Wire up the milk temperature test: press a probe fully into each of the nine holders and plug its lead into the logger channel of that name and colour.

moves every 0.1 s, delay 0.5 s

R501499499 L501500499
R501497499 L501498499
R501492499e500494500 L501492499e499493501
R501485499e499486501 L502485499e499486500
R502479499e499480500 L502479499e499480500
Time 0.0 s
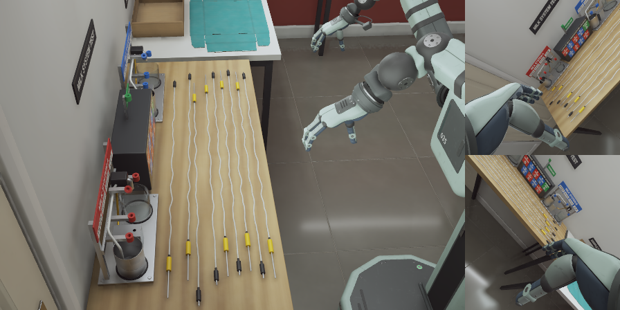C543 R583722618500600500400500495080t513490603i518589604m503590605r489590602e617636572 L550669438500600499600500504081t513510603i518411604m503411605r489410602e620623393

R502475499e500478499 L502476498e500478502
R501473499e501478499 L501474498e501478503
R501476499e500479499 L501477499e500479502
R501478499e500480500 L501479499e499480501
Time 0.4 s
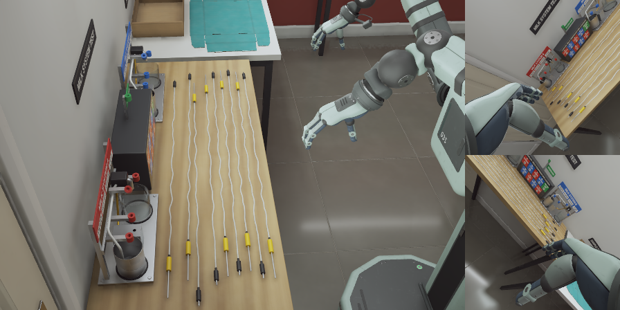C543 R583719618500600500400500495080t513490603i518589604m503590605r489590602e618635572 L550667439500600499600500504081t513510603i518411604m503411605r489410602e620622393

R501479499e499481500 L501480499e499480501
R501479499e499480500 L501479499e499480501
R501479499e500480501 L502479499e499480500
R501480498e500480501 L502480499e499480500
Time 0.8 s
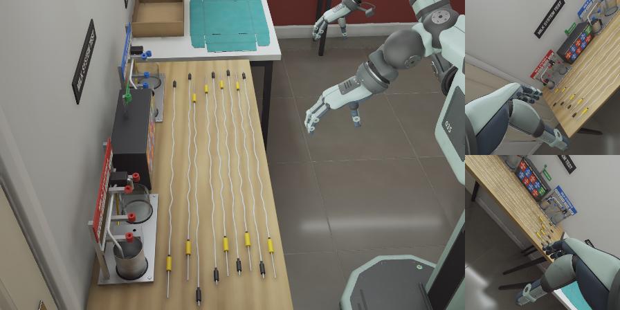C543 R583709618500600500400500495080t513490603i518589604m503590605r489590602e618626571 L550656438500600499600500504081t513510603i518411604m503411605r489410602e621613394

R501480499e499480501 L502480499e499480500
R501479499e499480501 L501479498e499479500
R501477499e499479500 L501478498e499479501
R501480499e499481501 L501481499e499480500
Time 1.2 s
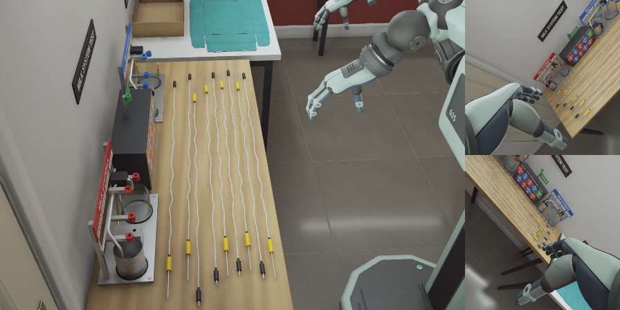C543 R583700618500600500400500495080t513490603i518589604m503590605r489590602e618617571 L550648439500600499600500504081t513510603i518411604m503411605r489410602e621604394

R502485499e498483502 L502486499e497482499
R502492499e498491502 L502493499e497490499
hold
hold
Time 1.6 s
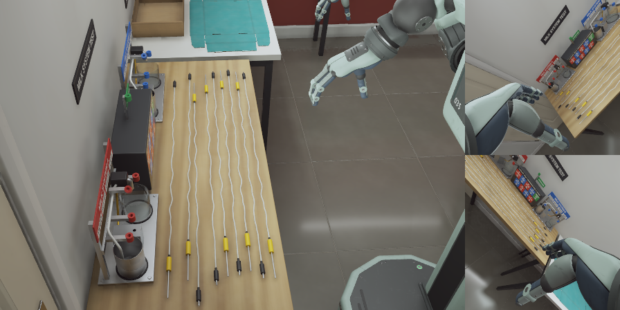C543 R583691618500600500400500495080t513490603i518589604m503590605r489590602e618608571 L550639438500600499600500504081t513510603i518411604m503411605r489410602e621595394

hold
hold
hold
B502498500
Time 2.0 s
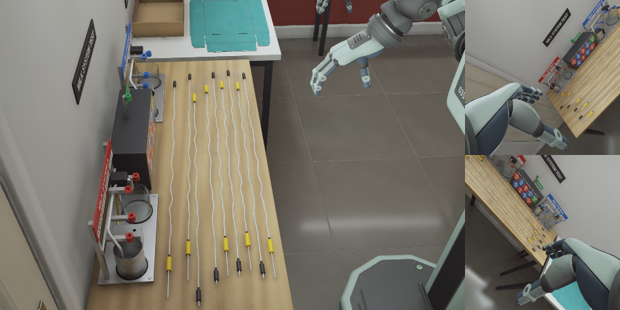C543 R583686618500600500400500495080t513490603i518589604m503590605r489590602e617601572 L550634439500600499600500504081t513510603i518411604m503411605r489410602e620588393

B508493500
B517486501
B525480501
L495501503 B531474502
B537469502
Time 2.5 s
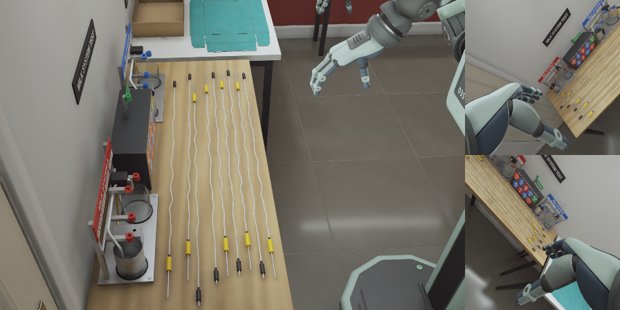C543 R583686618500600500400500495080t513490603i518589604m503590605r489590602e617601572 L550634439500600499600500504081t513510603i518411604m503411605r489410602e620588393

B542465502
B547461502
B550458502
B552457503
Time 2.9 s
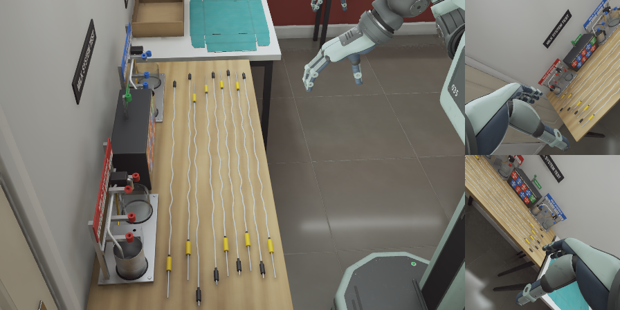C543 R577685622499600500400499495080t513490603i518589604m503590605r489590602e611601577 L545634442499600499600501505081t513510603i518411604m503411605r489410602e614588398

B553456503
B552457502
B551458502
B549460502
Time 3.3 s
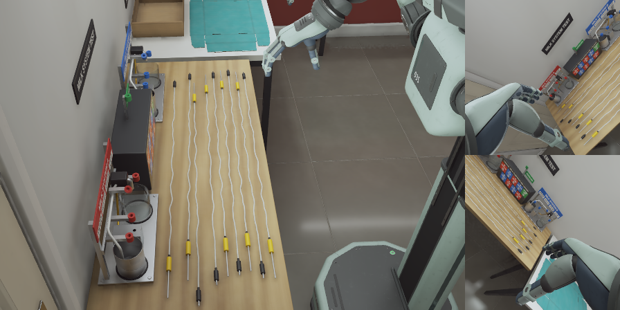C543 R557686636500600500400500495080t513490603i518589604m503590605r489590602e592601590 L525634456500600499600500505081t513510603i518411604m503411605r489410602e596588412

B544463502
B540466502
B534471502
B528477502
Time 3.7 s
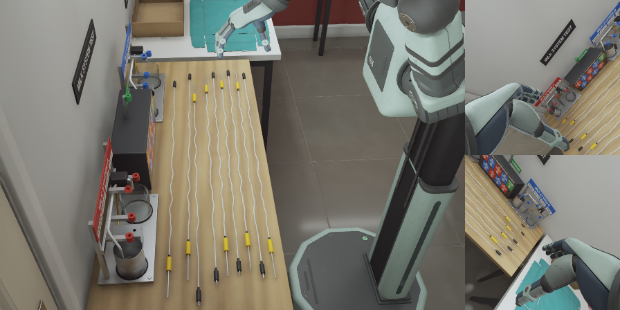C543 R532687654500600500400500494080t513490603i518589604m503590605r489590602e567601608 L501634474500600499600500506081t513510603i518411604m503411605r489410602e573588429

B521483501
B514488501
hold
hold
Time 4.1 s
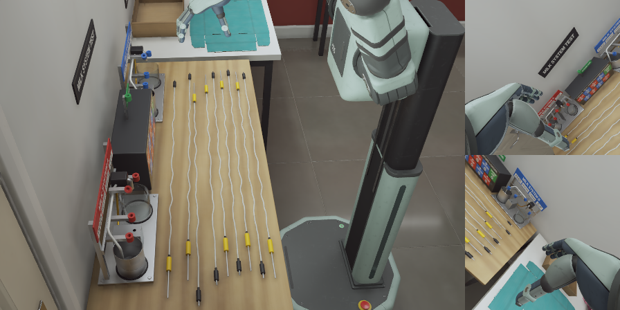C543 R510686668500600500400500493080t513490603i518589604m503590605r489590602e546601623 L481634488500600499600500507081t513510603i518411604m503411605r489410602e553588444

hold
hold
hold
hold
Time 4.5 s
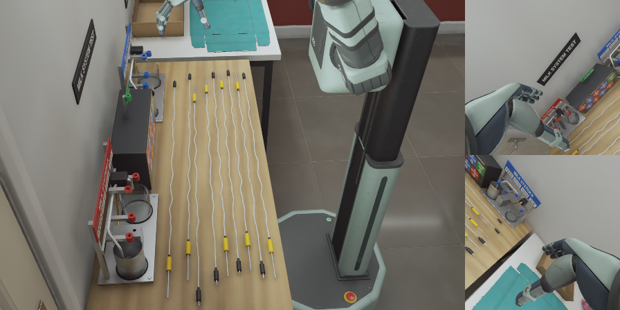C543 R499686676500600500400500493080t513490603i518589604m503590605r489590602e536601630 L471634495500600499600500507081t513510603i518411604m503411605r489410602e544588451

hold
hold
hold
L503499498
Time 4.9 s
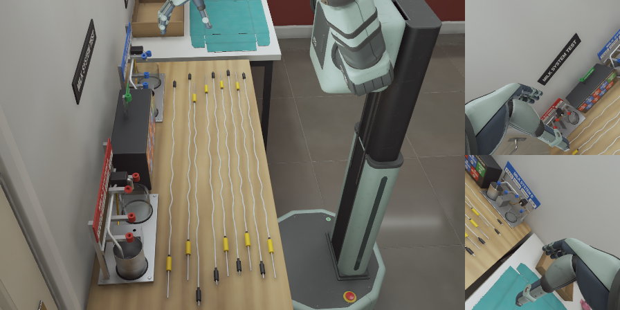C543 R500686675500600500400500493080t513490603i518589604m503590605r489590602e536601630 L473633495499600499600501507081t513510603i518411604m503411605r489410602e543588451

Lr500501500
Li501500500r500515501
R500500500 Li502500500m501500500r500540492
Lm502500500r502554468
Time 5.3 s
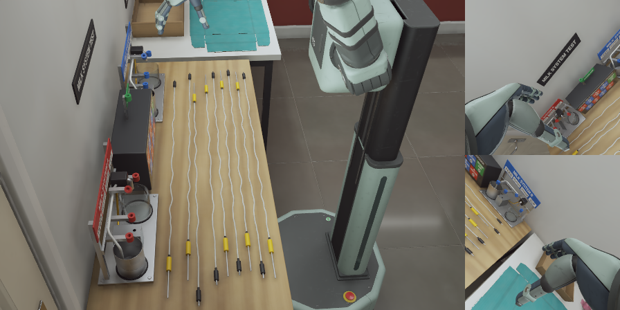C543 R499687676500600500400500493080t513490603i518589604m503590605r489590602e535601630 L471634496500600499600500507081t513510603i518411604m503411605r489410602e543588452

Lr502540454
Lr502518462
hold
Lr500500494
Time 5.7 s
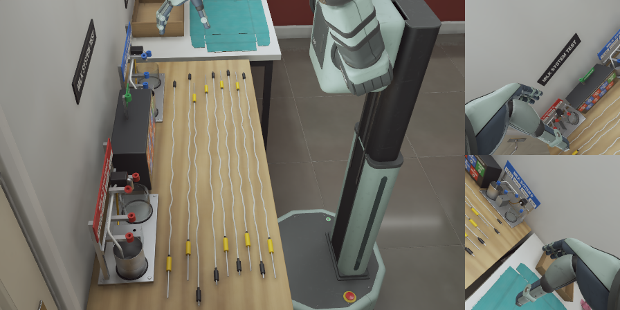C543 R500686675500600500400500493080t513490603i518589604m503590605r489590602e535601630 L471634495500600499600500507081t513510603i518411604m503411605r489413602e543588452

hold
Ri499500500m500496500r500499500
Ri498500500m500476497r500485501
Ri496500500m501455480r501459492
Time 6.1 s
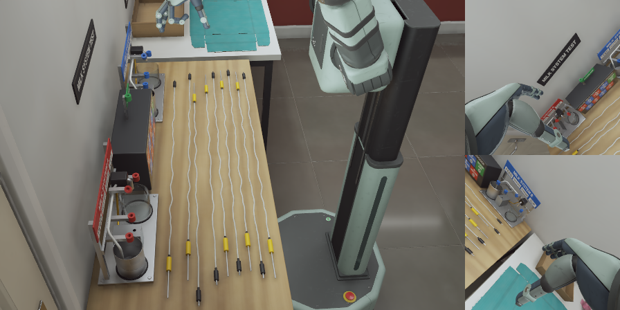C543 R500686676500600500400500493080t513490603i518589604m503590605r489590602e535601630 L471634495500600499600500507081t513510603i520411604m505411605r491466562e543588452

Ri496500500m502454466r502447467
Rm501471461r502461457
Rm501489474r502482464
hold
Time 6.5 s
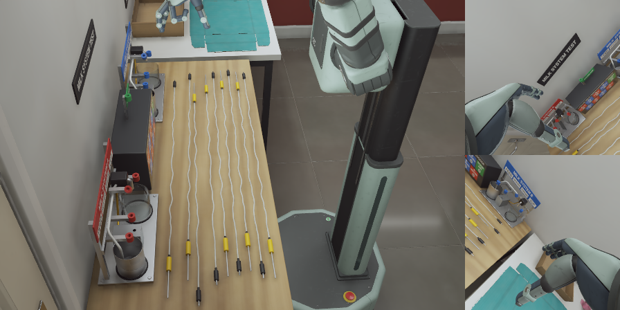C543 R499686676500600500400500493080t513490603i517589604m503587605r489589602e535601630 L471634495500600499600500507081t513511603i520411604m505411605r491466556e543588452

Rr500499494
R500499498t500501500i500498500r500500496 L502501498t500499500i500504501m500501500
R493501496501500500500t500504501i500495501 L503511494t500495501i500508501m500505500
R484504492502500500500t500508501i500492501 L503524489t500492501i500510501m500508500
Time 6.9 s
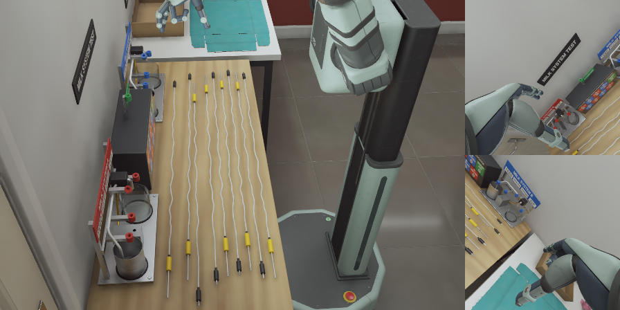C543 R500686676500600500400500493061t513490603i513588604m505538569r491535568e535601630 L471634495500600499600500507081t513511603i520411604m505411605r491466556e543588452

R473505488503500501500t500510501i500492500 L504538484t500490501i500511500m500511500
R466506485504500501500t500511501i500494499 L504547481t500489500i500510500m500511500
R464507485504500500500t500511500 L505551480t500489500i500511500m500511500
R464508485504500500500t500511500i500496499 L506551480t500489500i500511500m500511500
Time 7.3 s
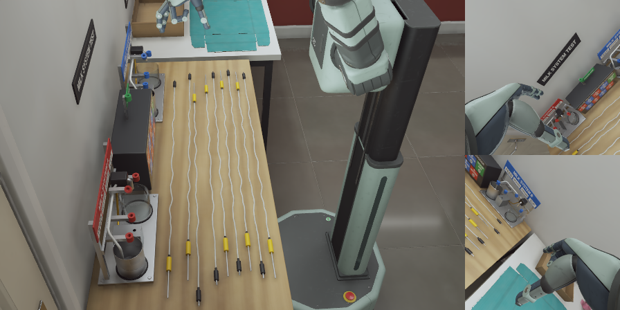C543 R499686675500600500400500493058t513490603i513585605m505537563r492533557e535601630 L471635495500600499600500507081t513510603i520413605m505411605r491466556e543588452

R465508486505500501500t500510500i500493500 L506550481t500489500i500511500m500512500e489523479
R466509485505500502500t500510500i500490500 L506550481500500499500t500488500i500511500m500512500e488525480
R470513481505500501500t500509500i500489500 L506551479t500489500i500505500m500512500e490526481
R476517477505500501500t500509500i500489500 L506550477t500491500i500505500m500505500e492527481
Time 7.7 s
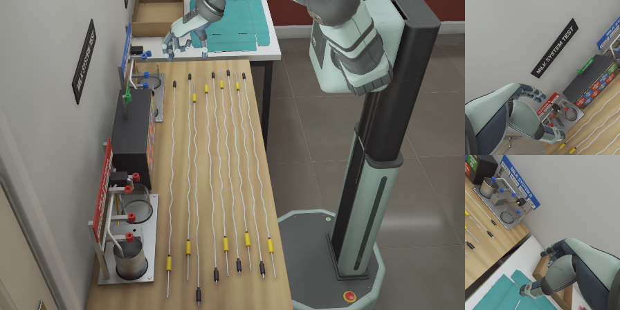C543 R487689671500600505400500493041t513501605i513574606m505537563r492533556e529602626 L472652489500600499600500507061t513498604i520427605m505423605r491466556e541594443

R489521475506500501500t500508500i500495500 L508546473t500497500i500503500m500505500e498529477
R503526473507499501500t500503500i500495500 L511542468t500497500e506532473
R512528473506499501500t500500499 L514537462t500493499i500505499m500505499r500500499e517535468
R516527475505500501500t500507498i500490498m500500499r500500499 L515533458t500499500i500501500m500501500r501500500e526537467
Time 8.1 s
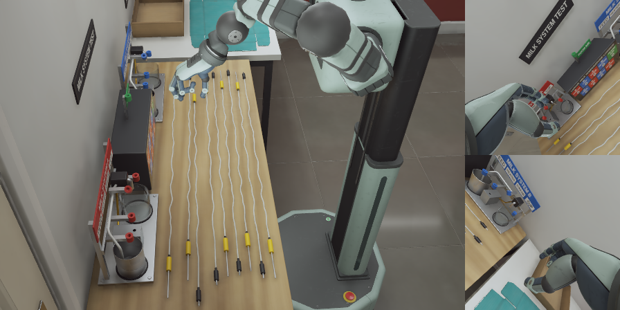C543 R471694665499599511400500493026t513513605i513566606m505537563r492533556e520604619 L474674481501600499600499507034t513485605i520440606m505437605r491466556e537603434

R519527477505500501500t499501500i499498500 L515531457499499501500t500499500e532540468
R521529480505500501500t500504500i500495499 L515531457
R524529485504500500500t500499501i500503501 L517532458t500501500
R527527490502500500500 L519532461r499500500
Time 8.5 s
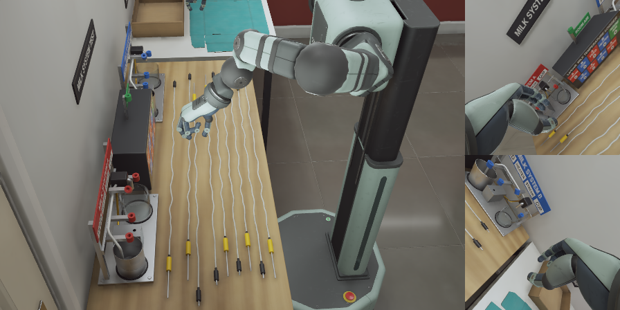C543 R468705654498598520400500492014t513521605i513558606m505537563r492533556e512607610 L478694469501600498600499507023t513479605i520443606m505443605r491466556e537615424

R530526493502500501500m500500501 L527532467
R531527494t500499500 L534532473
R532526495502500500500 L539532479499500500500
R531526495 L541532481
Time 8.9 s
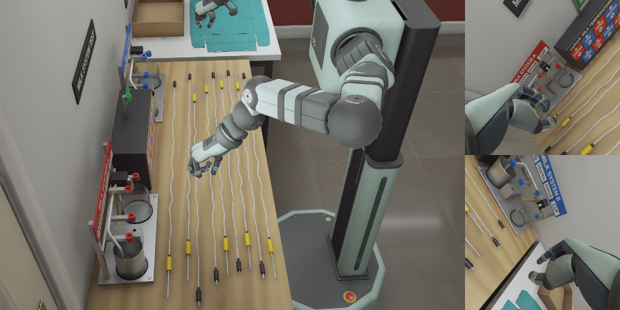C543 R476717645497596528400499492009t513524604i513553605m505537562r492533555e507611605 L484708450501600498600499507020t513477604i520444605m505444605r492466555e551633410

R531526495501499500500 L541532483
R531526496501499501500 L542532485
R529523499 L539528490
R525518501501500500500 L534524495499500500500
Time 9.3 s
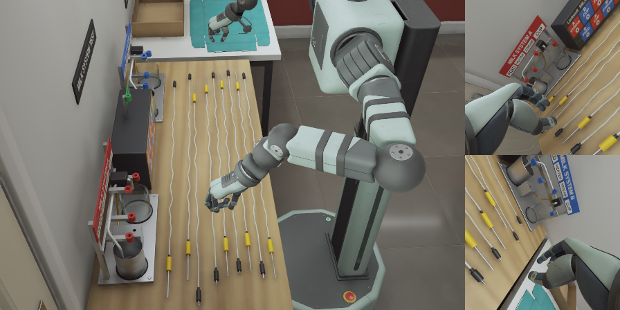C543 R488728642497595531400499492010t513523605i513555606m505537563r492533555e505618612 L496723437501600498600499507021t513478604i520444605m505444605r491466555e574655404

R518513501 L525518498
R512509500 L516512499
R506504499 L508506499
R503501499 L504502499
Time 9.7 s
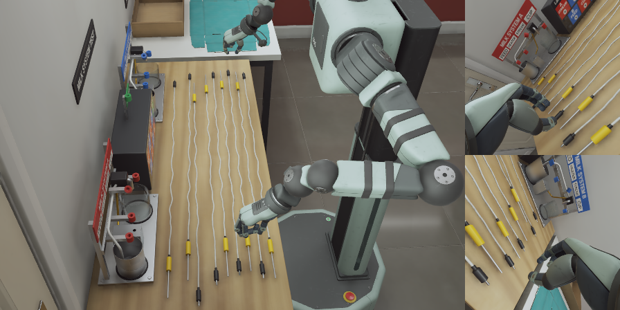C543 R502739640496594533400499492011t513522605i513555606m505537563r492533555e508631625 L513737430501600498600499507021t513478604i520444606m505444605r491466555e601674414

hold
hold
hold
hold
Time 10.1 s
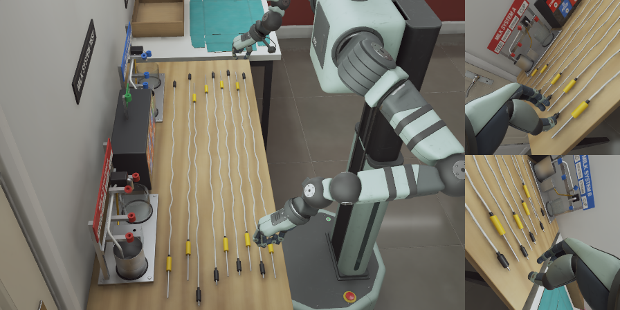C543 R509744640497594534400499492011t513522605i513555606m505537563r492533555e513640635 L523744429501600498600499507021t513478604i520444605m505444605r491466555e613678423

hold
R501499500
R502499500 L501499501
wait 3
R503511494 L502510509
R505523488 L503521518500501500500e498504501
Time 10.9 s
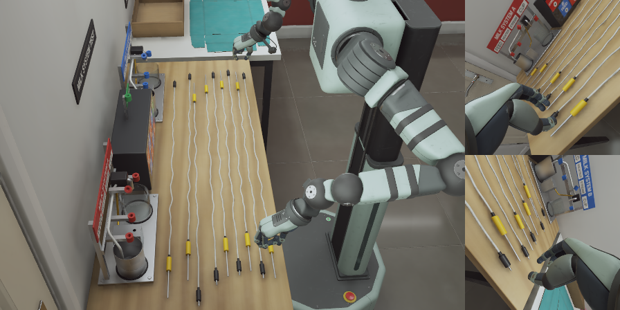C543 R509744640497594533400499492011t513522605i513555606m505537563r492533555e513640635 L523744429501600498600499507021t513478604i520444606m505444605r491466555e614678423

R506530487 L502527522500502500500e496505500
R505530488 L503528520e495506500
R504524492 L502523513e497508502
R503515495 L502516507
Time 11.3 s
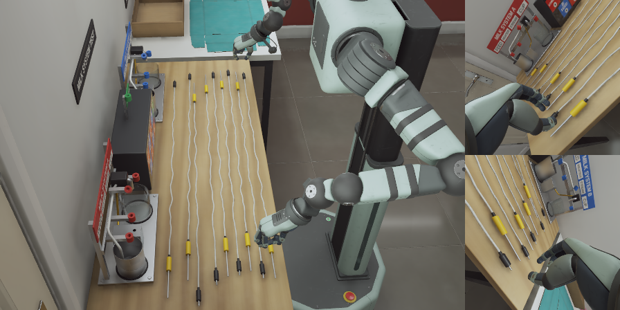C543 R509744640497594533400499492011t513522605i513555606m505537563r492533555e513640636 L523744430501600497600499507021t513478604i520444606m505444605r491466555e614678423

R501507497 L501508502
R501503499
R501502500500500500500i500501499
hold
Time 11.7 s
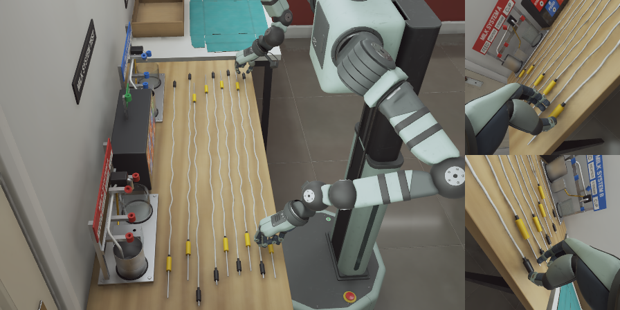C543 R511757634497594534400500492011t513522605i513555606m505537563r492533555e516653639 L524756439502600498600498505021t513478604i520444606m505444605r491466555e613681424

Rt502500500
Rt503500500i500501500
Rt503501500 L501500501
Rt503507499i501494499m500500498 L501501501
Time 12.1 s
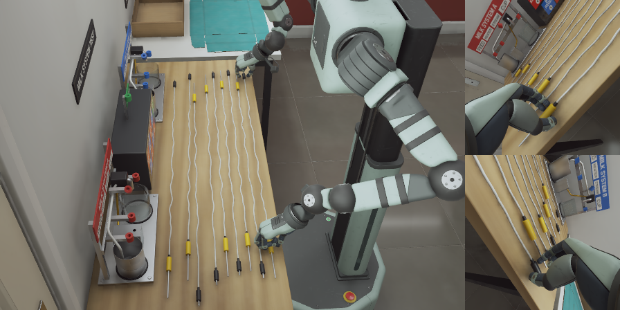C543 R511759634496594534400499492011t511522604i513555606m505537563r492533555e516657639 L524759439501600498600499505021t513478604i520444606m505444605r491466555e612683425

Rt503514497i502488497m500500497r500500498
Rt504520494i503482494
Rt503514496i502488496m500500497r500500497
Rt502504499i500498500m500500497 Li501499500
Rt501495502i498506502r500500498
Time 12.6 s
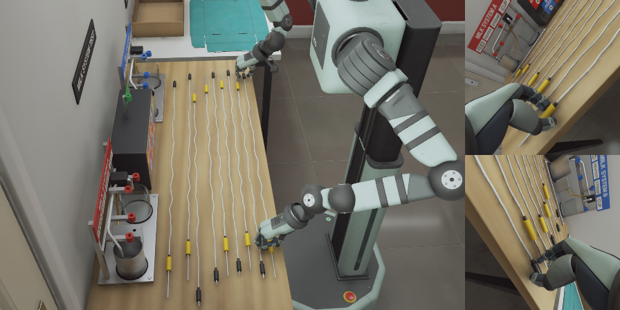C543 R511759634497594534400499492011t510523604i513556605m505537563r492533555e516657639 L524759440501600498600499505021t513478604i520444606m505444605r491466555e613683425

R501500500m500500498r500501498
R501499501i499505501m500500501r500501500
Rt502496501m500500502r500500501
Rt501496500m500500503r500500503 Li500499500
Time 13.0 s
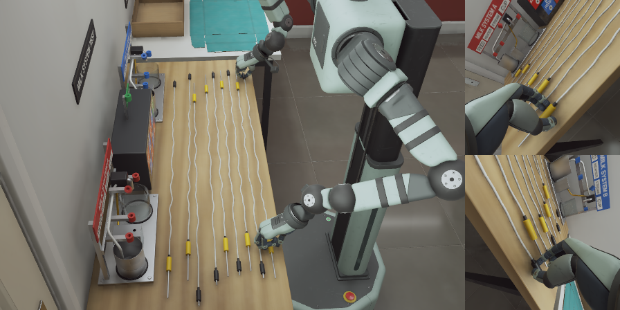C543 R511759634497594534400499492000t511530603i514549603m505537560r492534553e516657639 L524759440501600498600499505021t513478604i519445605m505444605r491466555e613683425

R501500500t501495500i500502500m500500504r500499504
Rt501494500r500500503
Rt501495501
Rt501496501
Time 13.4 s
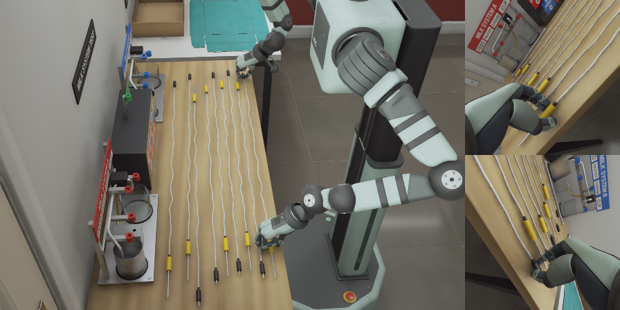C543 R511759634496594534400499492005t512527604i513554605m505537557r492534551e516657639 L524759440501600498600499505021t513478604i520444605m505444605r491466555e613683425

Ri500501501 Lm500501500
Rt501503500i500497500 Lt500496500i500503500m500504500
Rt501505500i500496500 Lt500495500i500504500m500505500
Ri500494500 Lm500505500
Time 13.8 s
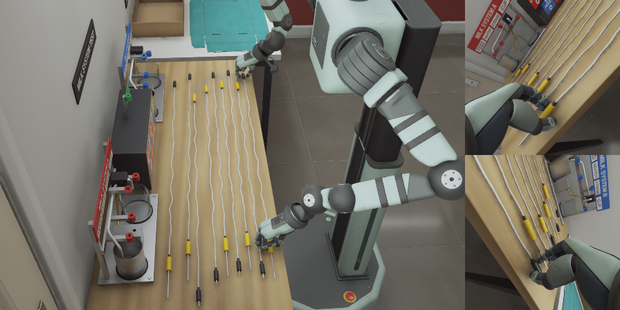C543 R511759634497594534400499492009t512524604i513556605m505537561r492534555e516657639 L524759440501600498600499505021t513478604i520444605m505444605r491466555e613683425

Rt500505500i500495500 Lt500496500i500504500m500505500
Rt501505500i501495500 Lt500496500i500504500m500505500
Rt501505500i501494500 Lt500496500i500504500m500501500
Rt501505500i501495500 L501500500t500501500i500505500
Rt501503499i500497499 Lt500496499i500501500m500503499
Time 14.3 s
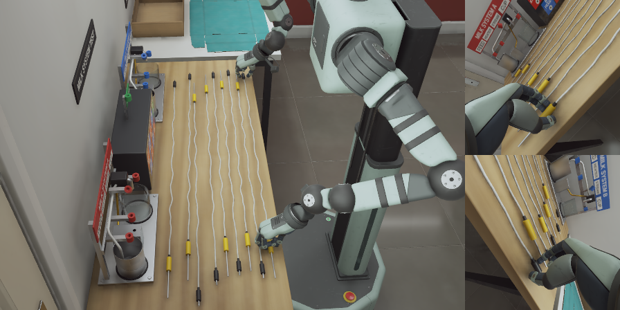C543 R512759634497594534400500492008t512524604i513554605m505537562r492534555e516657639 L524759440501600498600499505015t513474604i520446605m505448605r491466555e613683425

Rt502510496i502490496m500500499r500500499 Lt501489496i499504498m500507497r500500499
Rt502518493i503483492m500500497r500500497 Lt502480493i498507497m499510496r500500497
Rt503521492i504481491 Lt502478491i498509496m499511495
Rm500500497 Lt502479492
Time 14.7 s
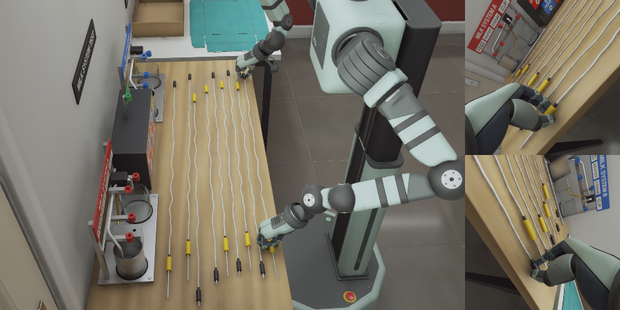C543 R511759634497594534400499492003t512528605i513549606m505537562r492534555e516657639 L524759440501600498600499505010t513473605i520450605m505450606r491466555e613683425

Rt503518493i503484493m500500497r500500498 Lt502480492r500500498
Rt503520492i503482492r500500498 Lr500500498
Rt503517494i503485494m500500497r500500498 Lr500500498
Rt502516494i502486494r500500498 Lr500500498
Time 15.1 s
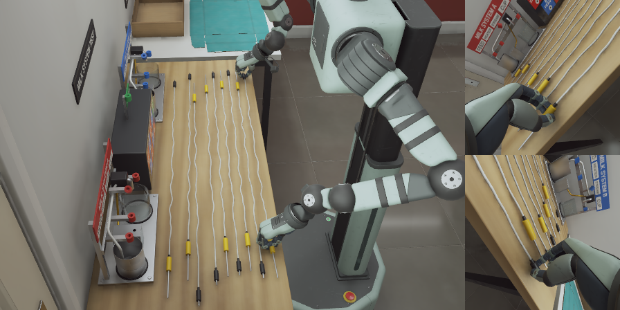C543 R511759634497594534400499492001t512529604i513548605m505537561r492534554e516657639 L524759440501600498600499505008t513472604i520451605m505452605r491466554e613683425

Rt503517494i501484493m500500498r500498499
Rr500498499 Lr500499498
hold
Ri495490496
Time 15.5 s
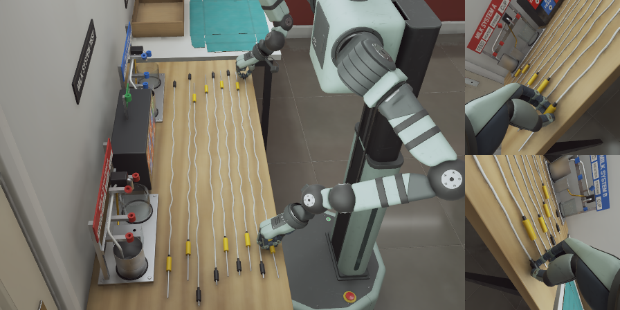C543 R511759634497594534400499492000t512529604i515547605m505537557r492534551e516657639 L524759440501600498600499505007t513471604i520451605m505452605r491466551e613683425

Rt506515495 Lr500499498
Rt507514495i495492496
hold
hold
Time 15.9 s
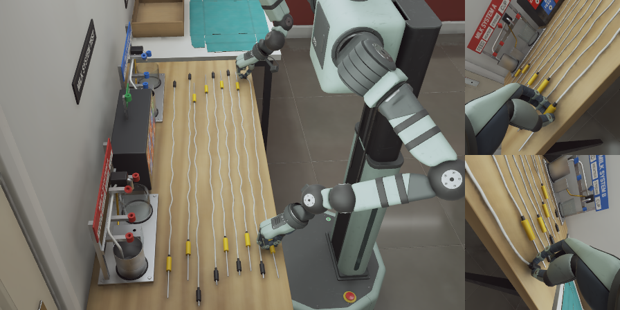C543 R511758634496594534400499492000t510530604i522545605m505537555r492532550e516657639 L524759440501600498600499505007t513471604i520451605m505452606r491466549e613683425

hold
hold
Lt501481493r500499500
Lt500482493m500510495
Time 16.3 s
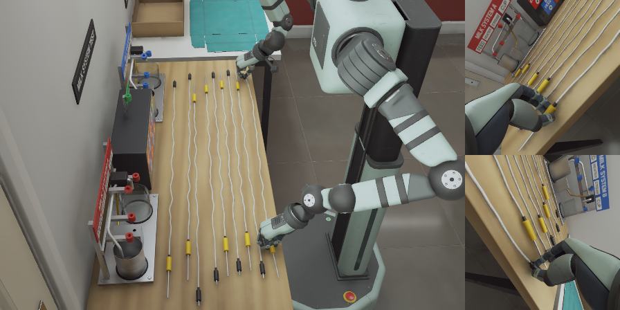C543 R511759634497594534400499492000t510530604i515548605m505537555r492532549e516657639 L524759440501600498600499505007t513471604i520451605m505452606r491465547e613683425

Lt500483493i499508497m500509495
Lt500483494m500509496
Lt501484494i499507498
hold
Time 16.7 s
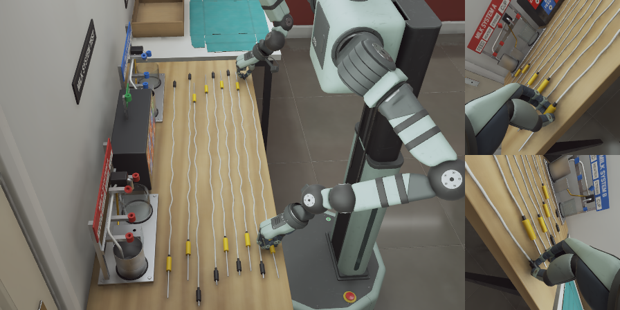C543 R511759634496594534400499492000t512530604i516548605m505537555r492532549e516657639 L524759440501600498600499505007t513471604i520451605m505452606r491465547e613683425

Rt505507499
Rt508516494
Rt509516494 Lt501485495
Rt509517494
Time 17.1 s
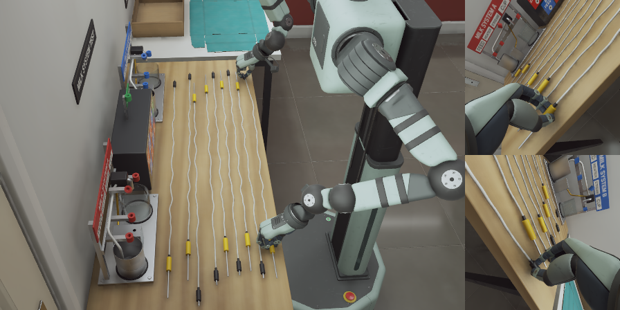C543 R511759634496594534400499492000t512530604i516548605m505537555r492532549e516657639 L524759440501600498600499505008t512471604i520451605m506452605r491464547e613683425

Rt508516494
Ri500488495
hold
hold
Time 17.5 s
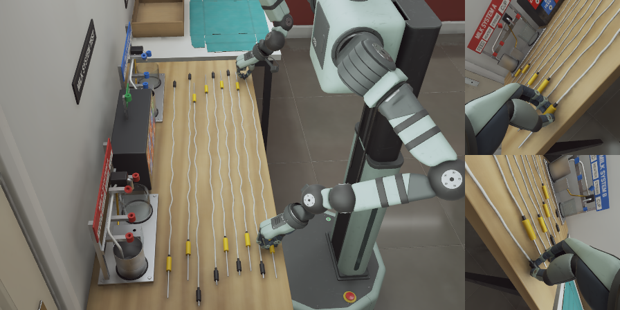C543 R511759634497594534400499492000t513530605i516548605m505537555r492532549e516657639 L524759440501600498600499505008t513471604i520451605m506451606r491464547e613683425

hold
hold
hold
Le498497497
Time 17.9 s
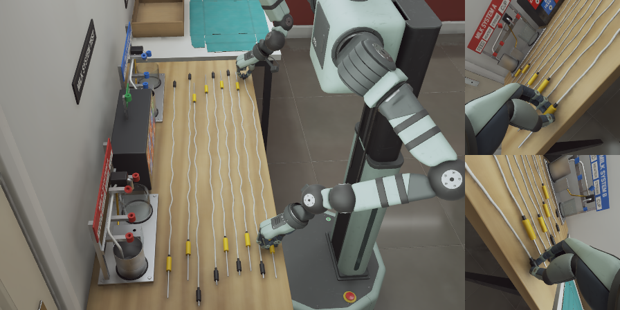C543 R511759634497594534400499492000t515530604i515549605m505537555r492532549e516657639 L524759440501600498600499505008t512472604i520451605m506452606r491464547e613683425

Le491487487
Le484478478
L500500500e479475475
Le475476477
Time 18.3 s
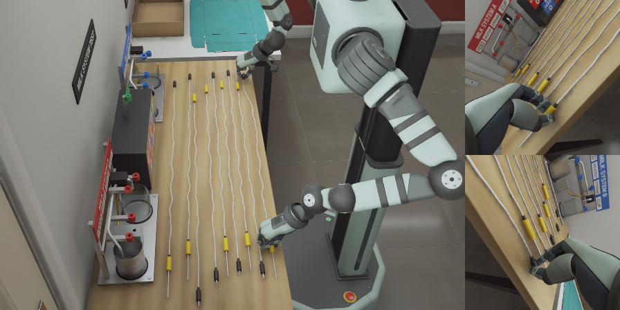C543 R511759634497594534400499492000t516531604i514549605m505537555r492532549e516657639 L524759440501600498600499505008t512472604i520451605m506452606r491464547e613683425

Le473476479
L500500501t502484495i498506498m498508496e471477481
Le469479484
Le466480486
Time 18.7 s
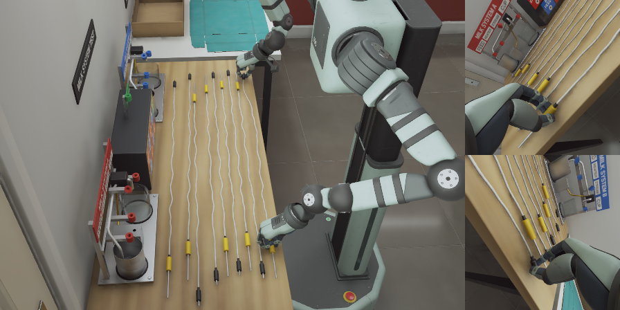C543 R511759634497594534400499492000t516531604i514549605m505537555r492532549e516657639 L524759440501600498600499505008t512472604i520451605m506452606r491464547e609678420

Le466480488
Le468483491
L500500501e473488494
Le480492497
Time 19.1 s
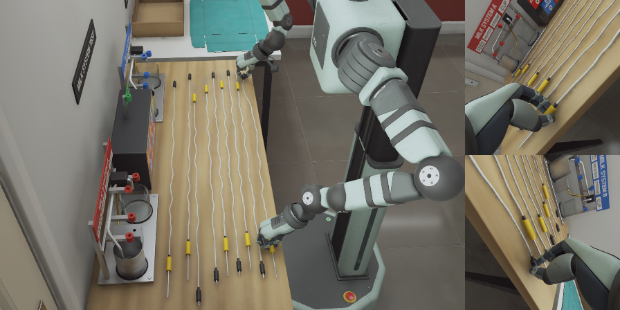C543 R511759634497594534400499492000t516531604i514549605m505537555r492532549e516657639 L524759440501600498600499505008t513472604i520451605m505452606r491464547e598668411

Le487496497
L501500500
L501500501e496499500
Le496499500
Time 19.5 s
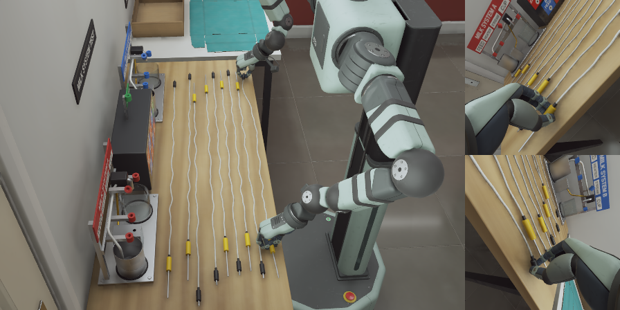C543 R511759634497594534400500492000t516531604i514549605m505537555r492532549e516657639 L524759439502600498600499505008t513472605i519451605m504452605r491464547e583660405

hold
L501500500501500500500
hold
hold
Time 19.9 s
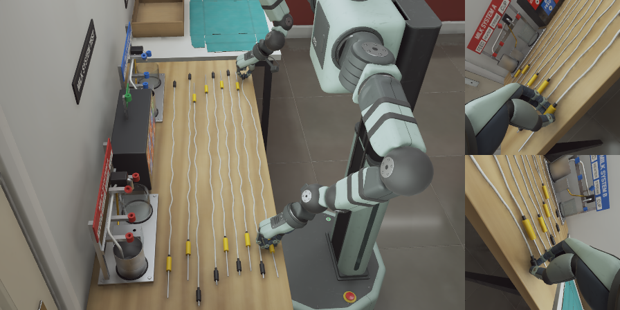C543 R511759634497594534400500492000t516531604i514549605m505537555r492532549e516657639 L524759440501600498600499505008t513472605i519451605m504452605r491464547e578658405

L501500501
hold
hold
hold
